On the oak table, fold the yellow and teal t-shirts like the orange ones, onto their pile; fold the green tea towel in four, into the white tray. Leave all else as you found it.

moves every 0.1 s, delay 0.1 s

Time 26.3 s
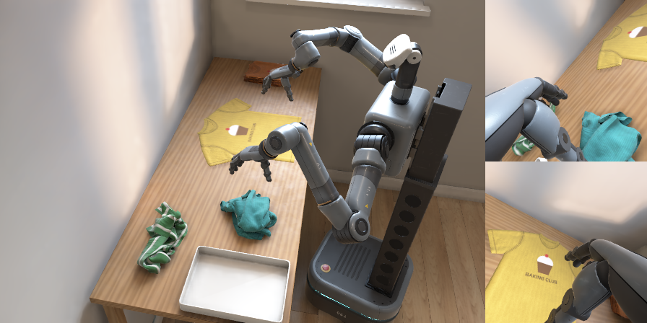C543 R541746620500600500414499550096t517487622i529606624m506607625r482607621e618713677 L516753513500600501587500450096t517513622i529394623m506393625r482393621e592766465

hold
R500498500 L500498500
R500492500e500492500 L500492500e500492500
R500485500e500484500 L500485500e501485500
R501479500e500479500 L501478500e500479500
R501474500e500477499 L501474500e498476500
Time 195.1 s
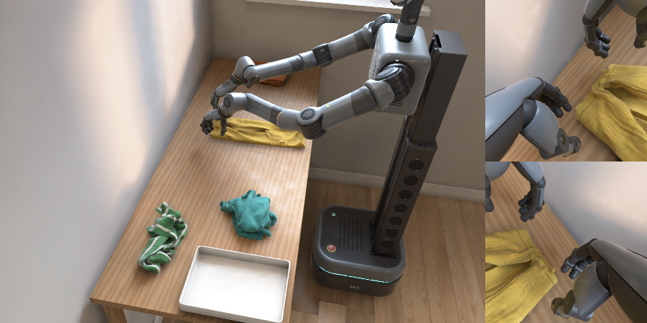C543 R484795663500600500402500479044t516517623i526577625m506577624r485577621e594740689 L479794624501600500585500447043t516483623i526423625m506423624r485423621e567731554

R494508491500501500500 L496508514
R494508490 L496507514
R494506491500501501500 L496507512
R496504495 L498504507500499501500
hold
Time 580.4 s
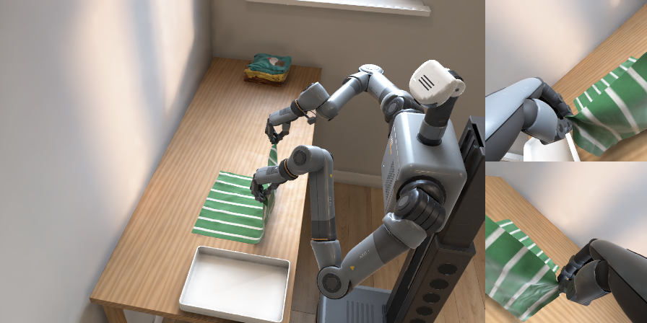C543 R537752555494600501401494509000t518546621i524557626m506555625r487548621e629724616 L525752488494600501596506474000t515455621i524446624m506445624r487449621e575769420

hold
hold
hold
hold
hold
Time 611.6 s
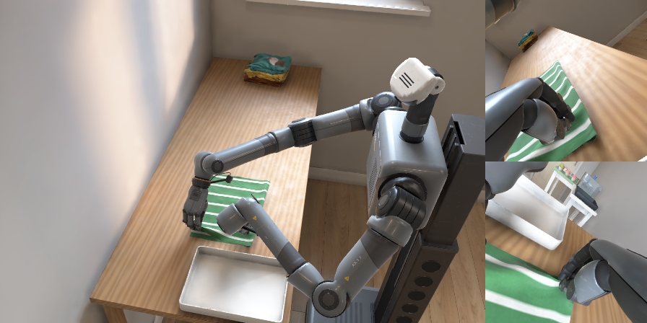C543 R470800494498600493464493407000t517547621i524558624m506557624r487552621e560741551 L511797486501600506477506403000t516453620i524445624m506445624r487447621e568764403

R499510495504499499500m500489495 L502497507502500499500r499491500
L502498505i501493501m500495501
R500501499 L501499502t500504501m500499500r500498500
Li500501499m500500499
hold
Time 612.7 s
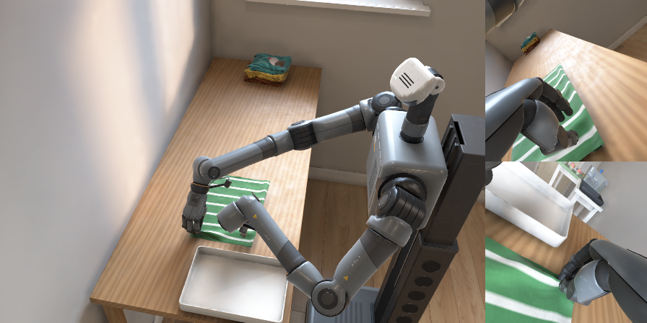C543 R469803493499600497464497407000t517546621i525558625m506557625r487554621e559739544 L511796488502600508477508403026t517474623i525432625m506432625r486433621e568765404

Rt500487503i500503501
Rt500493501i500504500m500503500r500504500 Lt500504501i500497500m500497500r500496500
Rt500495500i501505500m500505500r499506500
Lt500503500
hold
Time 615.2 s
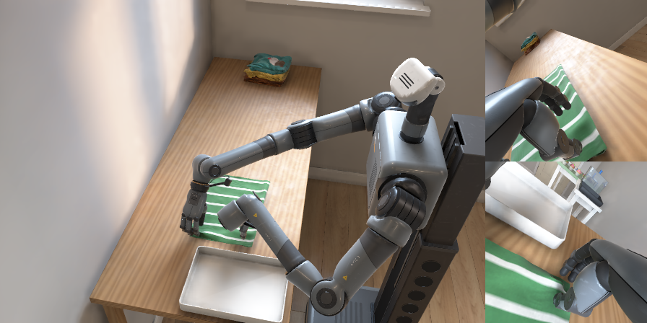C543 R469799493499600497464497407029t516524624i526570625m506570625r485570621e559739546 L512796491502600508477508403052t516488623i527419625m506419625r484419621e567765405

R504491510499499500500t500498500i500502500m500502500r500502500 L507499522498500500500
R504496514500497500500t500494500i501506500m500506500r499506500 L505500519t500501500r500499500
R505499519500496500500t500498500i500502500m500502500r500502500 L504500518499500501500
R507500524500497500500t500493500i501506500m500506500r499507500 L504500516499499501500
R508499529500497500500t500498500i500501500m500501500r500502500 L505499517
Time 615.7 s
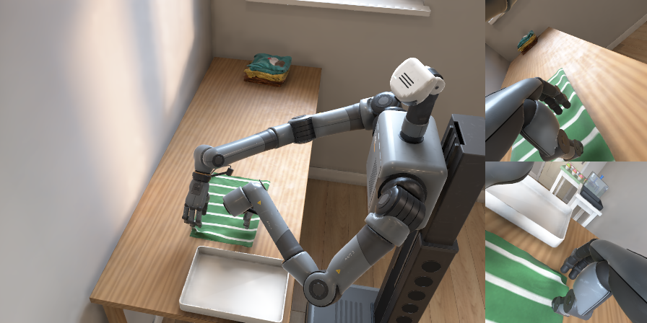C543 R472796502499600497468497405043t516517624i526576625m506576625r485576621e561741558 L515796503501600505477505403057t517490623i527416625m506417625r484416621e563766412

R508499530500496500500t500494500i501506500m500506500r499506500 L504499517499500500500
R508500529500496500500t500498500i500502500m500502500r500501500 L504500516498500500500
R508501527500497499500t500495500i500505500m500505500r500505500 L503501515
R507501525500498499500e506500518 L504502515
R507503524500498500500 L504503516500500501500
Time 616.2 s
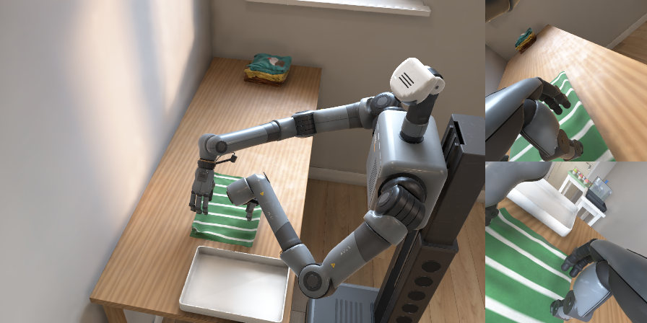C543 R476796517499600497474497404055t516511624i527582625m506582625r484583621e564743569 L517796512501600503478503403057t517490623i527416625m506417625r484416621e561766418

R507505523500497500500 L504505516
R507507523 L504507516
R506508521500498500500 L504507514
R504505513 L503505509
hold
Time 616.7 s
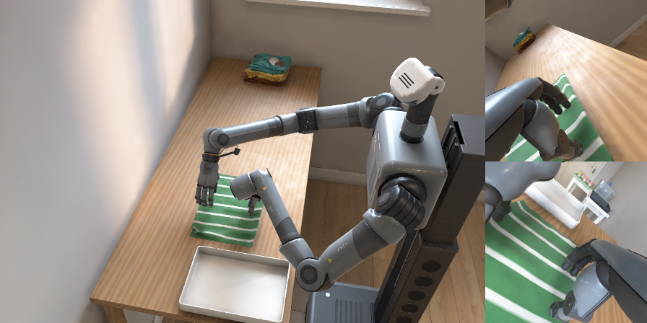C543 R479799528499600497478497403056t516510624i527583625m506583625r484584621e567745574 L519799519501600503477503403057t517490623i527416625m506417625r484416621e560767423

hold
hold
hold
R500501500
R500506500 L500506501
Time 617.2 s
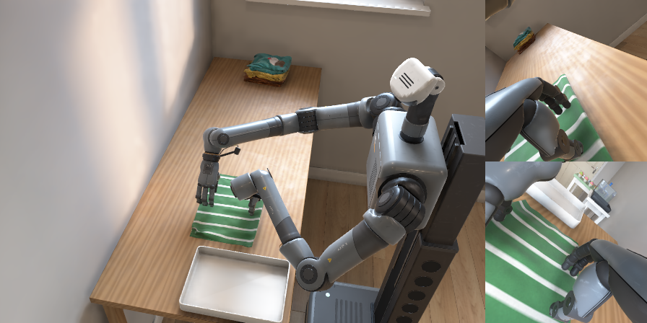C543 R479799528499600497478497403056t516510624i527583625m506583625r484584621e568745575 L519799519500600503477503403057t517490623i527416625m506417625r484416621e560767423

R499512499 L501512501
R498514498 L501515502
R498513498 L500514502
R499510498 L500510501
R500507499 L501508500
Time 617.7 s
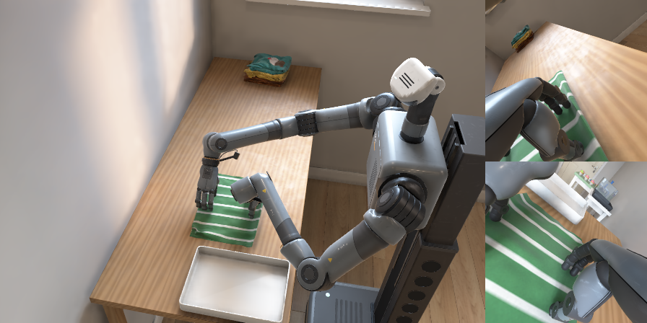C543 R479804527499600497478497403058t516509623i527583625m506583625r484584621e567746571 L519804520500600503478503403058t517491623i527416625m506417625r484416621e561768424

Rt501501500 L500507500
R499506501t502502500 L499506500m500499500
L499505500
R500505502t502503501
L499504500t501498501
R500505501t501504500i500498500m500498500r500498500 Lt500496501i500502500m500501500r500502500
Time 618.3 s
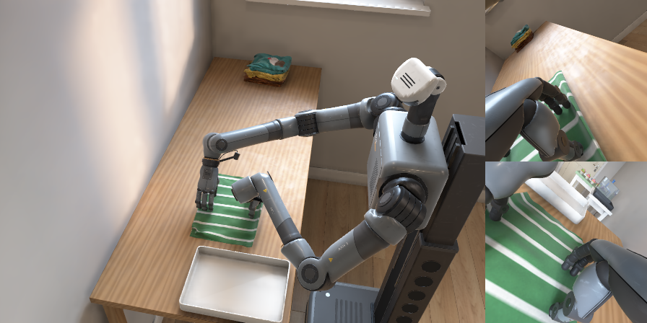C543 R479804527499600498478498403058t516509624i527583625m506583625r484584621e566746571 L519804520500600502478502403058t516491623i527417625m506417625r484416621e561768424

Rt501508500i500496500r501494500 Lt501493500i500503500m500502500r501506500
Rt501515499i499492500m500496500 Lt501486499i500506500m500504500
Rt502522497i499489499m500494499r500495500 Lt501479497i499509499m500505499
R500505500t502520497i499491499m500494499r500496500 Lt502477497i499511499m500507499r500503500
Rt501512498i500494499m500493499r501493500 Lt501486498i499509499m500507499r501506500
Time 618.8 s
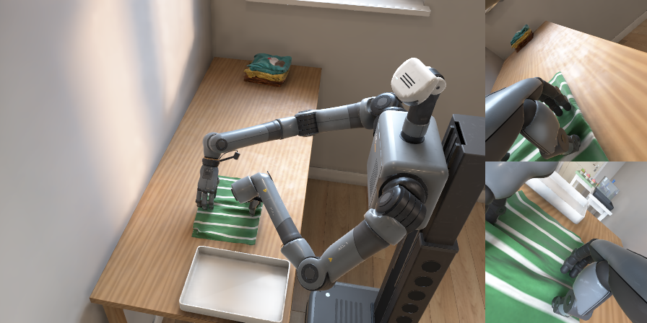C543 R479804528499600498478498403036t517523622i526573624m506578624r485578621e567746571 L519804520500600502477502403038t517477622i526423624m506421624r485422621e561768424

Rt500503500r501493500 Lt500495500r501506500
Rt499497501i500500501m500498500r500497500 Lt500504501i500502500m500502500r500503500
Rt499491502i500505501m500502501r500503500 Lt499511502i500497501m500498501r500498500
Rt499487502i501507501m500504501r499506500 Lt499515502i501494501m500496501r500495500
Rt499486502i501507500m500504501r499506500 Lt499514502m500496501
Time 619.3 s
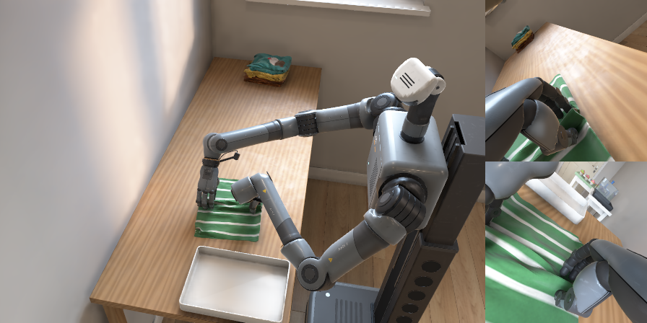C543 R479805527499600497478497403029t517528622i526572625m506574624r485573621e567746571 L519804520500600503477503403029t517473622i526428624m506426624r485426621e561768424

Rt499487502r500503500 Lt500513501i501494500
Rt500488501 Lt500511501r500499500
Rt500489501 Lt500510501
Rt500496501i500498500m500498500r500498500 Lt500503501i500502500m500502500r500502500
R500506502500500499500t500505500m500499500r500495500 L499505499t500495500m500501500r500505500
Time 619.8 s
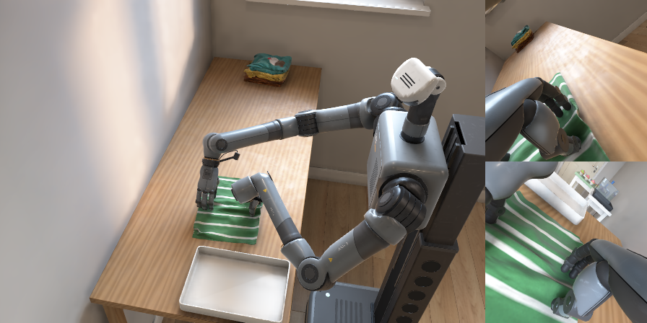C543 R479804527498600497478497403045t517516623i526578624m506578625r485577621e567746571 L519804520500600503477503403046t516484624i526421625m506423625r485423621e561768424

Rt501512499i500496500m500497499 Lt501488498i500505499m500503499
R500505501t501517497i500493499m500496499 L499505499t502482497i499508499m500504499
Rt502519496i499492499m500495499r500498500 Lt502481496i499509499m500505499r500502500
Rt501515497i499492499m500495500r500497500 Lt502484496i499509499m500505499r500503500
Rt501508499m500495500r500495500 Lt501492498m500505499r500504500
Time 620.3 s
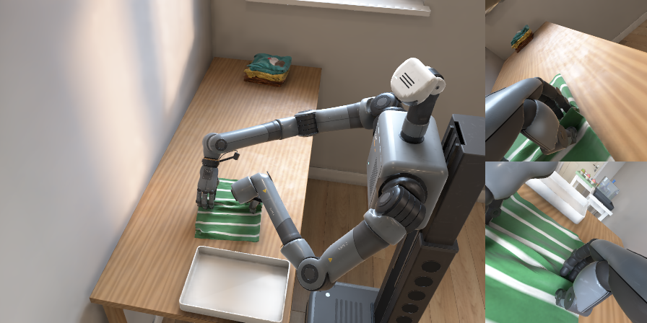C543 R479805527499600497478497403019t518535620i525568624m506572624r485571621e566746571 L519804520500600503477503403018t518464620i526431624m506429623r485429621e561768424

R500504501t500502501r500495500 Lt500498501m500504500r500505500
Rt499497501r500495500 Lt499504502i500501500
R500504502t499496502i500501501r500496500 L499504499t499505502i500500501r500504500
R500505502t499495502m500499501 Lt499505502i500499501m500500501r500503500
Rt499494502i500502501r500498500 L499505499t499505502
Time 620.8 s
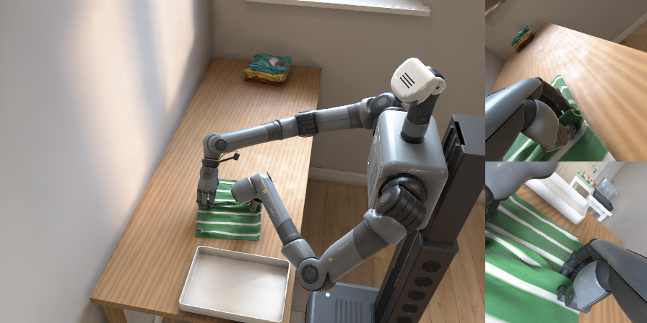C543 R479805527499600497478497403014t518536621i525566624m506569624r486565621e566746571 L519804520500600503477503403015t518465621i525434624m506433624r486435621e561768424

Lt499505502i500498501
Rt499493501r500501500 L499505499t499506502r500499500
Rt499491501i500502500m500501500r500504500 Lt499509502m500499501r500497500
Rt499490502i500503501r500505500 Lt499510502i500497501m500498501r500495500
Rt500490502r500504500 L499505499t499511502
Rt500490502 Lt500511501m500498500
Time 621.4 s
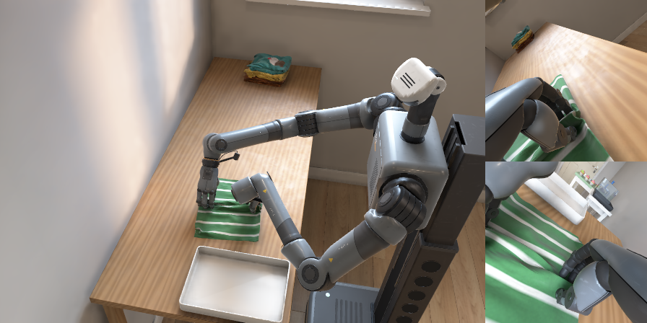C543 R479805527499600497478497403021t517531622i525568625m506569624r486568621e566746571 L519804520500600503477503403021t517469623i525432624m506432625r485431621e561768424

Rt500490502i500502500m500501501 L499505499t500511501i500497500m500498500
Rt500490502 Lt500510501
R500506502t500495501i500499500m500498500r500498500 Lt500505501i500499500r500502500
Rt500500501i500497499m500499499r501494500 Lt500496500i500504500m500502500r501506500
Rt500506499i500494499m500498499 Lt501487498i499508499m500504499
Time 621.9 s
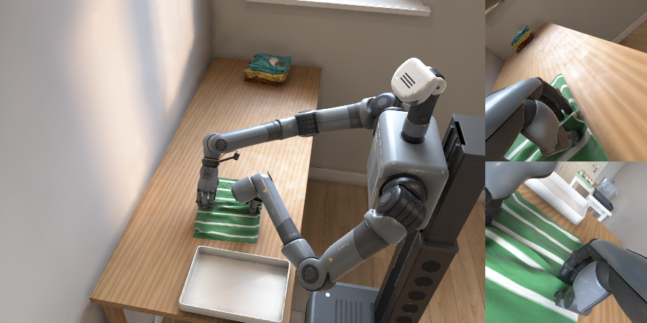C543 R479804527499600497478497403025t517528623i526569625m506569625r486568621e566746571 L519804520500600503477503403028t517474623i526431624m506430625r486432621e561768424

R500505502t500510498i499493498m500498499 L499504500t502479494i499512497m500506498
Rt501511497i499493499m500497500 L499504500t503477492i499513496m500507498r500502500
R500505501t502516495i499491498m500495499r500499500 Lt502485495m500506499r500502500
Rr500498500 L499503499t500495499i500505499m500503500r500503500
Rt500505499i500496499m500497500r500497500 L500504499t500499500i500503500
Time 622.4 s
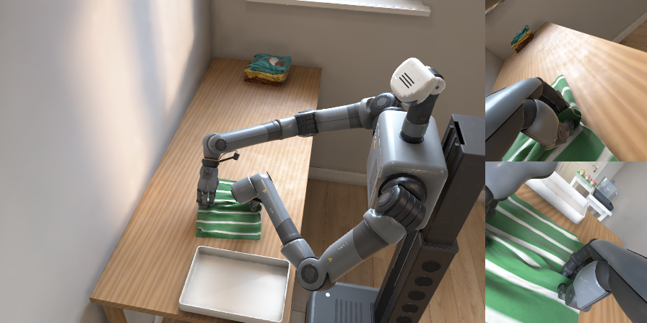C543 R479805527499600497478497403004t518541620i525559623m506564623r486563621e566746571 L519804520500600503477503403002t518457619i525440622m506437623r486438621e561768424

R500504501t499500501i500498500 Lt500501501i500502500r500503500
R500505501t499497502i500500501m500499501r500497500 Lt500504502i500501501m500501501
Rt499496502 L499505499t499505502i500499501m500500501r500502500
Rt499495502r500498500 Lt499505502r500502500
Rr500498500 L499505499
Rt499495502i500502501r500500499 Lt500504502i500498501r500499500
Rt499493502i500503501m500499501r500503500 Lt499506502m500501501r500496500
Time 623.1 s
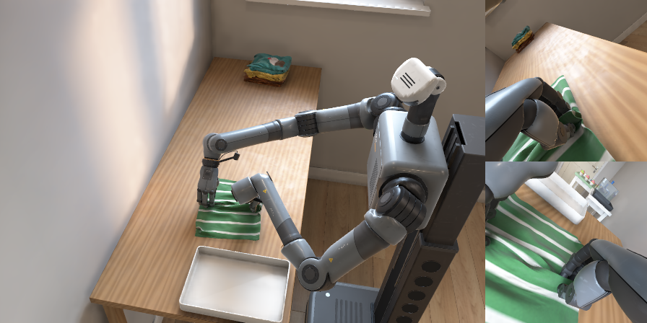C543 R479805527499600497478497403005t518539621i525558624m506563624r486558621e566746571 L519804520500600504477503403006t517462622i525441623m506438624r486442621e561768424

Rt499492502 Lt500502501m500500501r500501500
R500505502t499495502i500500501r500501500 L499505499t500496499i500502500m500502500
Rt500498501r500496500 Lt501489496i500506498m500504498
Rt501507498i500495498m500498499 Lt502485495i499508497m500505498r500502500
R500506502t502515495i499491496m500495498r500496500 Lt501488496
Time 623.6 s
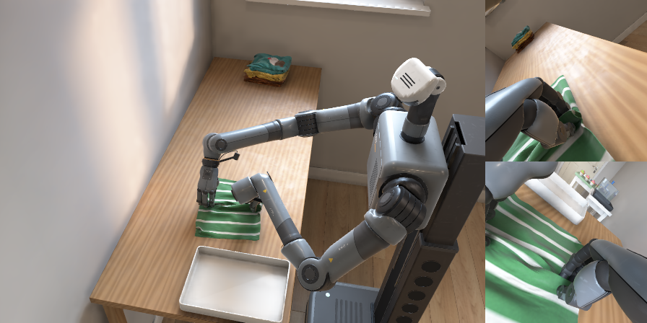C543 R479805527499600497478497403007t517537623i525559625m506562624r486560621e566746571 L519804520500600503477503403003t517460622i525442624m506440624r487443621e561768424

Rt502516494i499490496m500494498r500497500 Lt502485494i499509497m500504498
Rt503521490i499487495m500493497 Lt503478489i499513495m500507497r500501500
Rt503525488i499485494m500493497 Lt504475488i499515494m500508497
Rt504526487i499483493m500493497 Lt504474486i499516493m500509497
Rt504526486m500493497 Lt504473486i499517493
Rt504527486i499482492m500492497r500499500 Lr500501500
Li499518493m500509496
Ri498481492 Lt504472486
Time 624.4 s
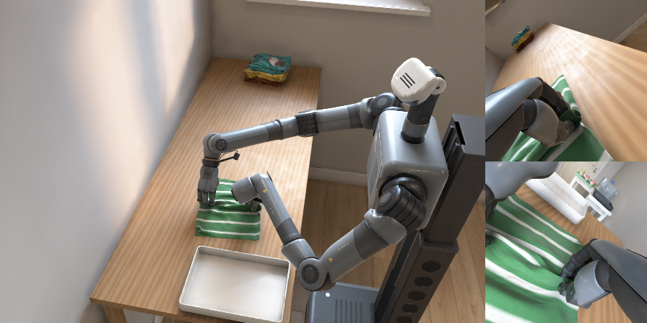C543 R479805527499600497478497403000t517542621i524557624m506558624r487554621e566746571 L519804520500600503477503403001t517459622i525442624m506441624r487445621e561768424

Rm500491497 Lm500510496r500501500
L499504499
Rt504527486r500499500 Lt504472485i498519492
Rt504528485m500491496 Lr500501500
hold
Lt504471485
Lm500510496
R500504501 Lr500501499
R500501501 L499501500
R499497501 L499496500
R499493501i498481491 L500493500r500501500
R500490500 L500490500
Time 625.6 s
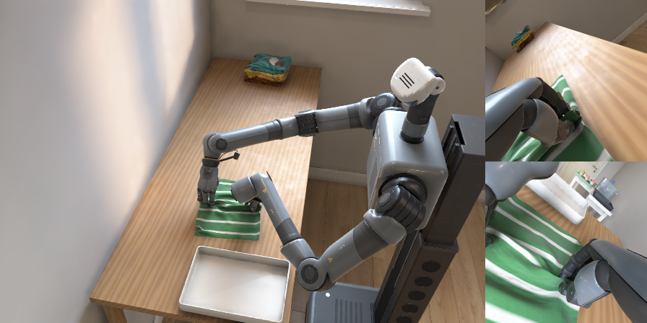C543 R479804527499600497478497403000t516543621i524557624m506558624r487554621e567746571 L519803520500600503477503403000t517459622i525442624m506442624r487446621e561768424

R501489500r500499500 L501489500
R501489500 L501489500
R500489500 L500490500i498520492
R500490500 L499490500
R500490500 L500491500m500510496
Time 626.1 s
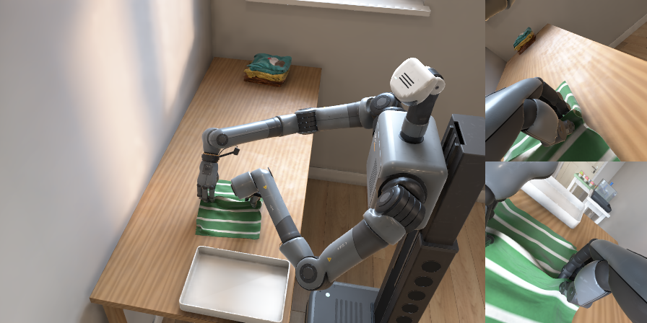C543 R479798527499600497478497403000t516543621i524557624m506557623r487553621e567745573 L519798520500600503478503403000t517458622i525442624m506442624r487447621e560767424

R500490500 L500491500t504470484r500501500
Li498520491
L500498500
R500500500 Lr500501500
hold
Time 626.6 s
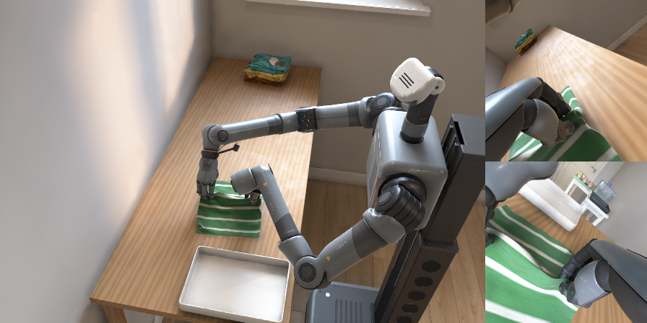C543 R479795528499600497478497403000t516543621i524557624m506557623r487553621e567744574 L519794520500600503477503403000t517459622i524442625m506443624r487447621e559766424

R500499500
R500495500 L500495500
R500490500 L500490500
R500487500 L500487500
R501487500 L501488500
R501487500 L501488500
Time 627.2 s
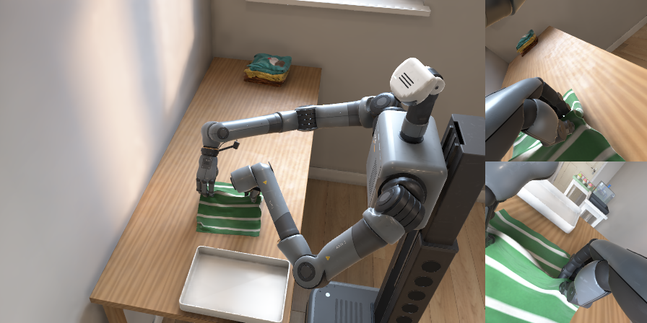C543 R478791528499600497478497403000t516543621i524557624m506557623r487553621e567743575 L519791520500600503477503403000t517459622i524442625m506443624r487448621e558765424

R500487500 L500488500
R500487500 L500488500
R500488500 L500488500
R500488500 L500487500
R500488500 L500488500
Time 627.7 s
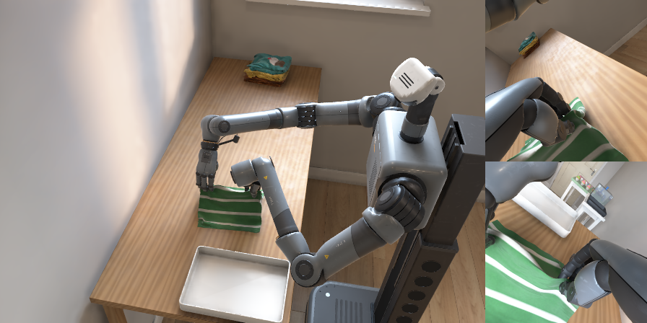C543 R479784528499600497478497403000t516543621i524557624m506557623r487553621e566740576 L519784520500600503477503403000t517459622i524442625m506443624r487448621e556763424

R500492500 L501493500
hold
L500500500
hold
hold
hold
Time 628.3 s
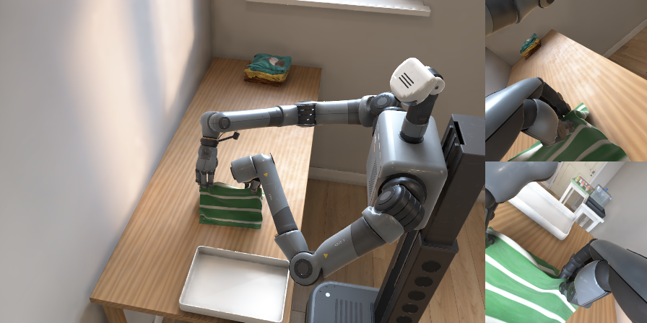C543 R478781528499600497478497403000t516543621i524557624m506557623r487553621e566739577 L519781520500600503477503403000t517459622i524442625m506443624r487448621e555762424

R501498500 L500498500
R501490500 L500490500
R500482500 L501481500
R500478500 L501478500
R501479499 L501479500
R502481499e499491504 L501481500
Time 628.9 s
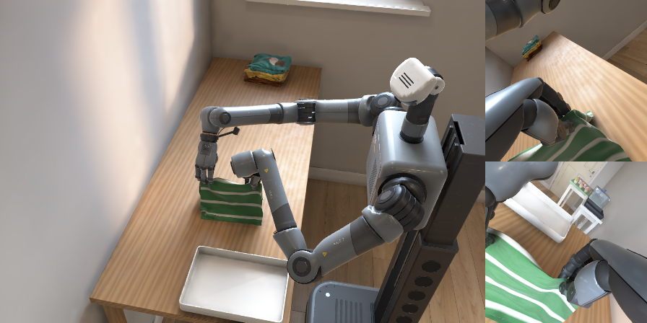C543 R479775528499600497478497403000t516543621i524557624m506558623r487553621e565737578 L519775520500600503477503403000t517459622i524442625m506443624r487448621e553760425

R502483500e500491505 L501483499
R502485501500502500500 L502485499500502500500
R503487501500504500500 L503486500500504500500
R504488504500506500500 L503487499500506500500
R506488508500508500500 L504488498500508499500
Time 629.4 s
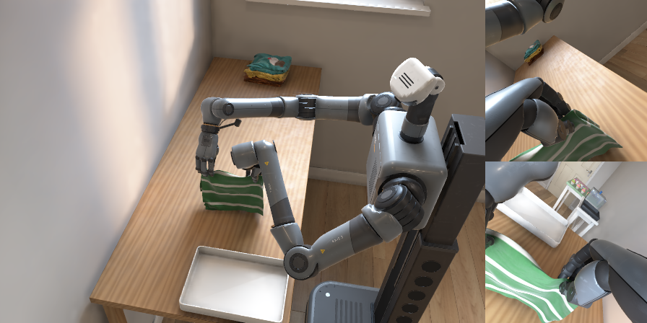C543 R480765528499600497474497404000t516543621i524557624m506558623r487553621e566734582 L520765520500600503473503404000t517459622i524442625m506443624r487448621e550756426

R508490510500509500500 L504489498500509499500
R509491512500509500500 L504490498500509500500
R509492512500508500500 L504492498500509500500
R510493512500508499500 L505493498500508500500
R510494511500509499500 L505494498500508500500
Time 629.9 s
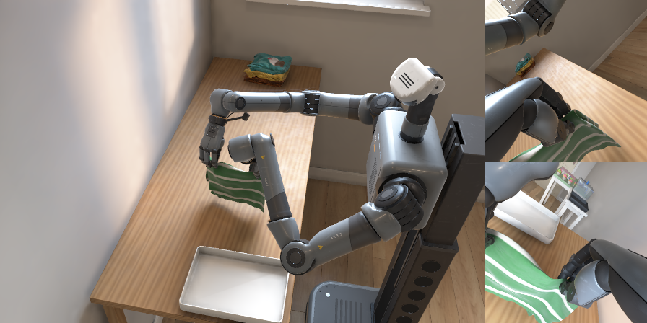C543 R484760533498600498460497408000t516543621i524557624m506558623r487553621e571735589 L522760519501600503460503409000t517459622i524442625m506443624r487448621e548753428

R510495510500509500500 L504495498500509500500
R510495509500508500500 L504496498500509500500
R510496509500508500500 L505496499500509500500
R511497509500508500500 L505496499500509500500
R511497509500509500500 L504496498500508500500
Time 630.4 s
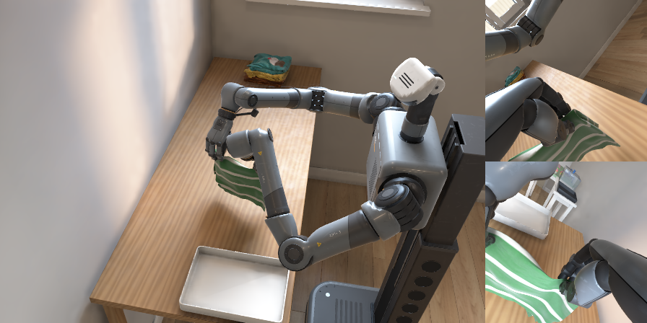C543 R489758539498600498446497416000t516543621i524557624m506558624r487553621e578736596 L524758518501600503445503416000t517459622i524442625m506443624r487448621e546751429

R511497509500509500500 L504497498499508500500
R512497508500508500500 L504498499499509500500e496492501
R513498508500508499500 L505498499500509499500e495490498
R512499508500508499500 L504499498500508500500e496491497
R507500504500505500500 L503499499500505500500e497494499
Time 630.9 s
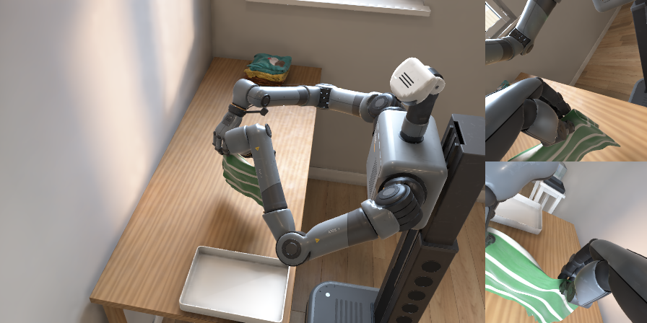C543 R496756544498600498432497427000t516543621i524557624m506558624r487553621e588736604 L527756517502600502431503427000t517459622i524442625m506443624r487448621e544747430

R503500501
hold
hold
hold
hold
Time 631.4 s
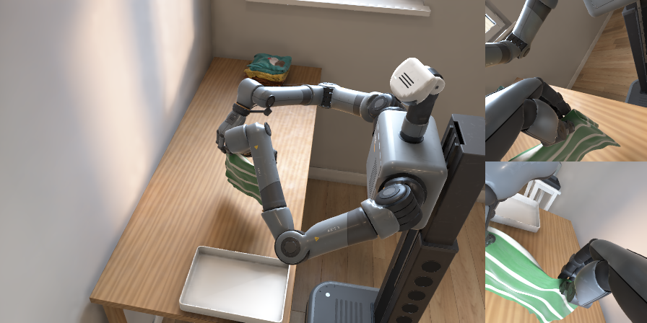C543 R497756545498600498430497429000t516544621i524557624m506558624r487553621e589737604 L527756517502600502429503429000t517459622i524442625m506443624r487448621e543746430

hold
hold
hold
hold
hold
